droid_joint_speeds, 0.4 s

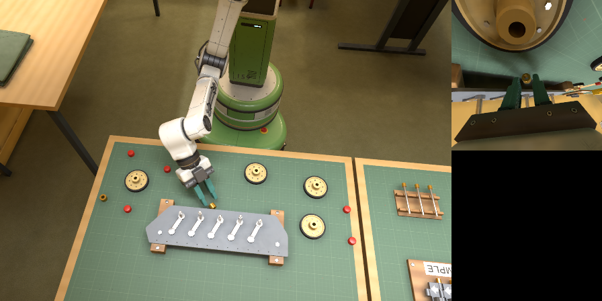R joints -85 -13 83 111 41 -77 -40, 798 -5 31, 45 49 -74, -74 68 0, 26. Torso joints 571. Base. Camera 1162 107 949, -50 -9 -86, -20 98 1

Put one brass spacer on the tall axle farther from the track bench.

[-0.11, -0.01, 0.05, -0.07, -0.01, 0.07, 0.02, 0.72, 0.000, 0.000, 0.000, 0.000]
